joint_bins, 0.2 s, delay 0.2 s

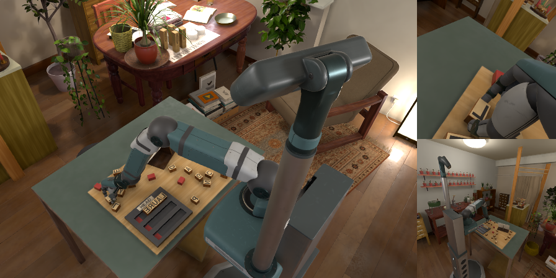R joints -19 73 84 -17 21, 655 227 34, 0 23 -97, 100 3 1, 18, tips 15 23 124, 15 69 126, 6 43 69. Torso joints 800. Base. Camera -179 559 1247, 45 -53 -72, -75 -66 3

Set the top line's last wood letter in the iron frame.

126 110 145 140 98 9 128 128 128 128 128 128 128 128 128 128 128 128 128
